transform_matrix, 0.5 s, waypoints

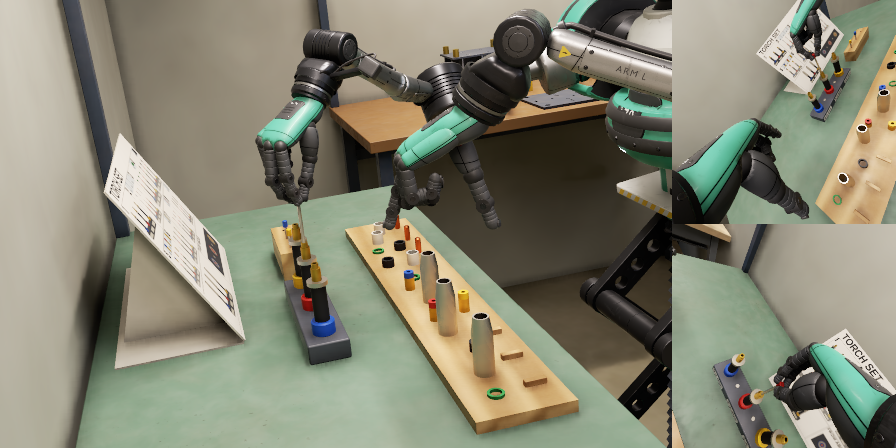R 647 0 193, 2 3 -100, 86 51 3, 0, tips 15 40 125, 24 56 126, 7 54 125, -10 41 60, -21 40 55. L 527 288 220, -1 0 -100, -86 50 1, 72, tips 15 12 123, 16 -105 124, 6 -44 74, -10 -40 66, -21 -39 60. Base. Camera 774 1106 519, -15 -93 -32, -97 20 -12
right matrix: -0.512 0.859 0.023 0.647 0.859 0.512 0.027 0.000 0.012 0.034 -0.999 0.193; gripper: 0.000; thumb: 0.015 0.040 0.125; index: 0.024 0.056 0.126; middle: 0.007 0.054 0.125; ring: -0.010 0.041 0.060; little: -0.021 0.040 0.055
left matrix: -0.503 -0.864 -0.005 0.527 -0.864 0.503 0.001 0.288 0.002 0.005 -1.000 0.220; gripper: 0.072; thumb: 0.015 0.012 0.123; index: 0.016 -0.105 0.124; middle: 0.006 -0.044 0.074; ring: -0.010 -0.040 0.066; little: -0.021 -0.039 0.060
base: 0.000 0.000 0.000

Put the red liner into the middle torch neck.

right matrix: -0.512 0.859 0.013 0.647 0.859 0.511 0.026 0.000 0.016 0.025 -1.000 0.149; thumb: 0.016 0.044 0.123; index: 0.023 0.053 0.125; middle: 0.007 0.052 0.124
left matrix: -0.503 -0.864 -0.005 0.526 -0.864 0.503 0.001 0.288 0.002 0.005 -1.000 0.219; gripper: 0.071; index: 0.016 -0.106 0.124; middle: 0.006 -0.043 0.075; little: -0.021 -0.038 0.060
